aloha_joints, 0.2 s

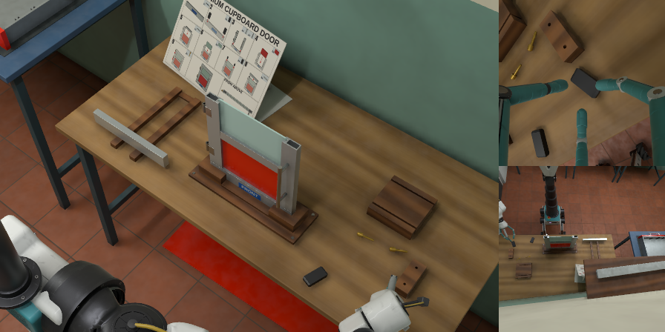R joints 80 70 -124 101 43 -20 -132, 593 -409 72, 50 17 -85, -81 -26 -53, 44, tips 0 -28 199, 24 14 199, -25 14 199. Torso joints 419. Base. Camera -183 -604 1569, 48 38 -79, 62 -79 0
[1.395, 1.229, -2.171, 1.766, 0.743, -0.354, -2.310, 0.25, 0.000, -0.028, 0.199, 0.024, 0.014, 0.199, -0.025, 0.014, 0.199, 0.419, 0.000, 0.000, 0.000]

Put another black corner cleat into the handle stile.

[1.309, 1.164, -2.136, 1.669, 0.694, -0.302, -2.257, 0.25, 0.000, -0.028, 0.199, 0.024, 0.015, 0.199, -0.025, 0.014, 0.199, 0.419, 0.000, 0.000, 0.000]
